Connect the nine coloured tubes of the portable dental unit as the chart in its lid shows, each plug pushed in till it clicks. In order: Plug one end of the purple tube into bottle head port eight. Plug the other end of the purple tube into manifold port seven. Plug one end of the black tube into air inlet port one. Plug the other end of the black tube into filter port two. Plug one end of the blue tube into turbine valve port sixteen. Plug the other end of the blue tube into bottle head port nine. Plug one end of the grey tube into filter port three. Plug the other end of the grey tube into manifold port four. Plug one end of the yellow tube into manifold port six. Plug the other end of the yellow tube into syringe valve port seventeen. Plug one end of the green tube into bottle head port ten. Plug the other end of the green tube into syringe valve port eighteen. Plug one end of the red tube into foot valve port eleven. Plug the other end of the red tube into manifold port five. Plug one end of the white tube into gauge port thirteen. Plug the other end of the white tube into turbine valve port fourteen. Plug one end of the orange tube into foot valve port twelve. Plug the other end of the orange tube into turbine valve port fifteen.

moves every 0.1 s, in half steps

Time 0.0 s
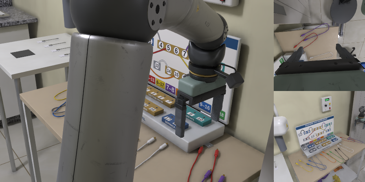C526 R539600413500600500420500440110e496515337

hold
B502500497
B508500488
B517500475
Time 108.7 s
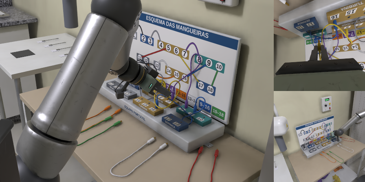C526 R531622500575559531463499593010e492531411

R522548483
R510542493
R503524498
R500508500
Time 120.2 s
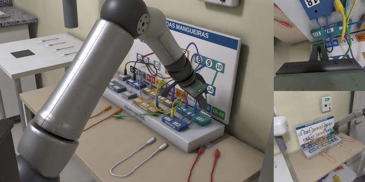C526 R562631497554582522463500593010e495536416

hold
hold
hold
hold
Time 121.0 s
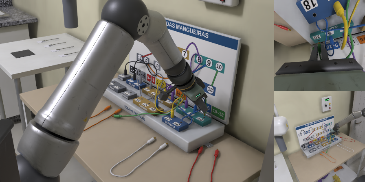C526 R562635497554582522465498594010e496537417

R500518500
R498516501
R498512501
R498516501
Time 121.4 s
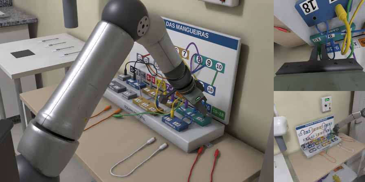C526 R562638497554581522465498594010e496538419

R500518500
R500518500501500502500
R498522501
R498524501
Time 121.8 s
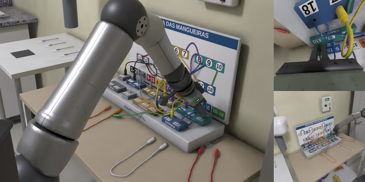C526 R562640497555581522465498594010e495538420

hold
hold
R498508501
R498502501
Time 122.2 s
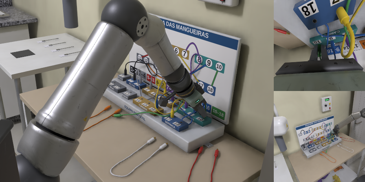C526 R562640497554581522465498594010e495538420

R498500501
hold
hold
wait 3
R498500501500500500514
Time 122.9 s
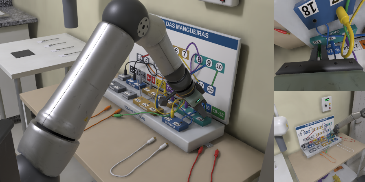C526 R562640497554581522465498594010e496539420

hold
hold
hold
R496492498500500500504
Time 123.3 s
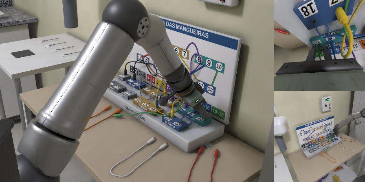C526 R562640497554581522465498594028e496539420

R489478496e498488484
R481464495
R471454495501502502500
R449452499502506509500
